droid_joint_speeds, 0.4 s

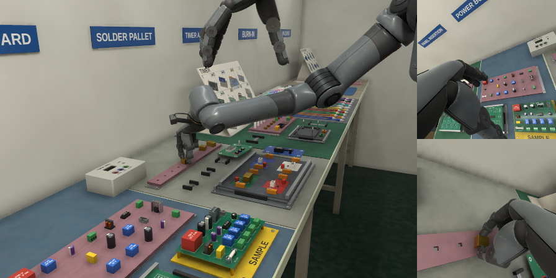R joints 37 19 -30 59 -3 -84 92, 675 -293 30, 0 1 -100, 42 -91 0, 5, tips 16 31 123, 25 61 124, 6 44 73, -13 40 65. L joints 54 64 -37 132 57 -95 68, 533 142 363, 0 0 -100, -100 0 0, 96, tips 17 13 122, 29 -106 123, 6 -107 125, -18 -107 121. Torso joints 708. Base. Camera 577 710 401, 3 -95 -30, -100 -3 -1

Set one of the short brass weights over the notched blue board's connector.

[-0.04, 0.05, 0.07, 0.25, 0.00, -0.17, -0.10, 1.00, 0.001, 0.006, -0.002, 0.000, -0.005, -0.002, 0.000, 0.000, -0.007, 0.000, 0.000, -0.007, 0.00, 0.00, 0.00, 0.00, 0.00, 0.00, 0.00, 0.00, 0.000, 0.000, 0.000, 0.000, 0.000, 0.000, 0.000, 0.000, 0.000, 0.000, 0.000, 0.000, 0.000, 0.000, 0.000, 0.000]
